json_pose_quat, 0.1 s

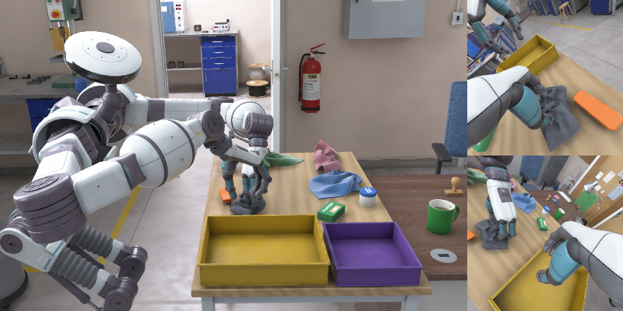R 616 -284 164, 0 0 -100, 94 33 0, 50, tips 21 23 153, 30 93 154, 6 94 154. L 635 -80 46, 0 1 -100, 11 99 1, 43, tips 21 -27 153, 30 -90 154, 6 -89 155. Base. Camera 621 -1490 757, -3 93 -37, 100 2 -3
{"right": {"position": [0.616, -0.284, 0.164], "rotation": [0.002, 0.577, 0.817, 0.000], "gripper": 0.050, "thumb": [0.021, 0.023, 0.153], "index": [0.030, 0.093, 0.154], "middle": [0.006, 0.094, 0.154]}, "left": {"position": [0.635, -0.080, 0.046], "rotation": [0.000, -0.053, -0.999, -0.004], "gripper": 0.043, "thumb": [0.021, -0.027, 0.153], "index": [0.030, -0.090, 0.154], "middle": [0.006, -0.089, 0.155]}, "base": [0.000, 0.000, 0.000]}

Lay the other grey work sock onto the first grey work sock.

{"left": {"position": [0.635, -0.081, 0.046], "gripper": 0.036, "thumb": [0.021, -0.029, 0.153], "index": [0.030, -0.086, 0.154], "middle": [0.006, -0.084, 0.155]}}
